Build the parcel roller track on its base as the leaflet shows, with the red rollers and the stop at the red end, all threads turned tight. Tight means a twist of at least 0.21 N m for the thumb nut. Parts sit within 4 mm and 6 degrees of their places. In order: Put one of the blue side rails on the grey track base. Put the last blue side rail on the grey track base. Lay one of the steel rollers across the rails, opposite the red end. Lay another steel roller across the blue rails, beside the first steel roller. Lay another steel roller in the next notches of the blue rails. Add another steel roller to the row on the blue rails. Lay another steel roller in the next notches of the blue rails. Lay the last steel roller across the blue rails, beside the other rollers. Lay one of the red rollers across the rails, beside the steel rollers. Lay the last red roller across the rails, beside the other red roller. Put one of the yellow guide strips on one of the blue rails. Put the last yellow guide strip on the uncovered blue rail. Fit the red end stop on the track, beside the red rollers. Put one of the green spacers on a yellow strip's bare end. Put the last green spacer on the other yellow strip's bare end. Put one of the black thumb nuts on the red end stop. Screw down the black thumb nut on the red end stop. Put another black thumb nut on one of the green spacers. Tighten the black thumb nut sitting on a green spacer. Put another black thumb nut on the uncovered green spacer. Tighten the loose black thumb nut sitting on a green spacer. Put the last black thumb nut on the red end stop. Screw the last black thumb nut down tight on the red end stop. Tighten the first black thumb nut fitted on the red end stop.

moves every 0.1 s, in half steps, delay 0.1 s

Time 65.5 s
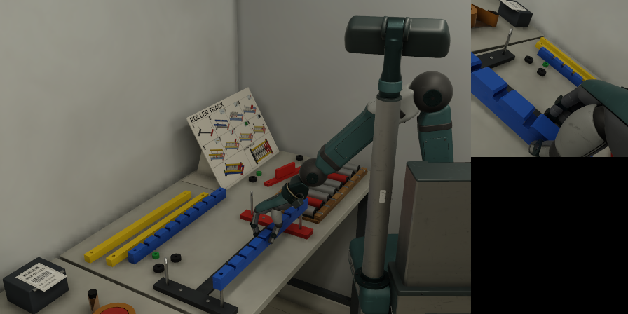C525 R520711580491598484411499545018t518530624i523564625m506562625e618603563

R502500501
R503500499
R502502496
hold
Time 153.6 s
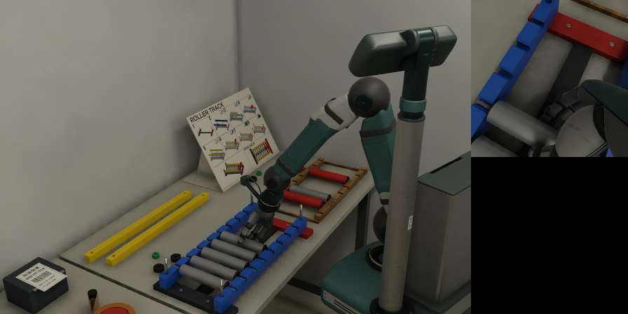C525 R506726597436571470543565563028t515525624i524568625m506568625e581605564

Rt500493500i500508500m500507500
Rt500495500i500505500m500505500
Rt500497500i500502500m500502500
R502498501
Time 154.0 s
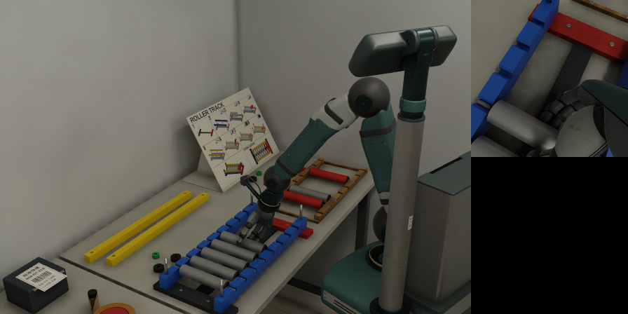C525 R506726597436571470543565563041t515519624i524575625m506575625e581605564

R510484511
R518470526503500499500t500501500
R533470547504502500500
R545480563507504499500
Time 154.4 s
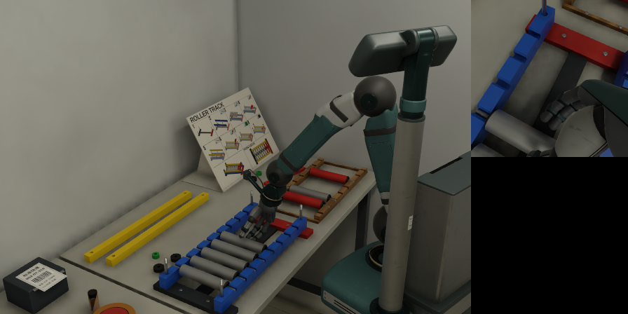C525 R509722601436571471543564564040t515519624i524574625m506574625e584605563

R553488576507504499500
R557492580510504498500
R560494584510504498500
R564496585510506498500
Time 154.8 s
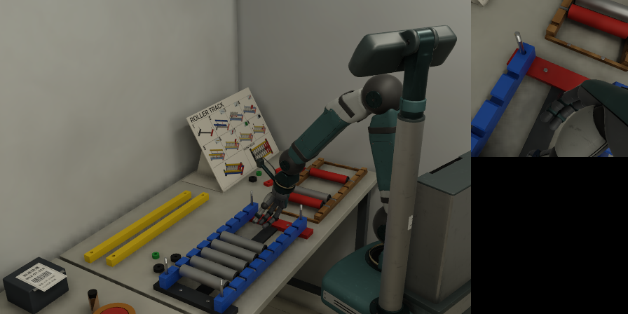C525 R520719617436574478545560566040t515519624i524574625m506574625e589604563

R565498588510506498500
R564498590509504495500
R566496591509504495500
R566498589512502494500
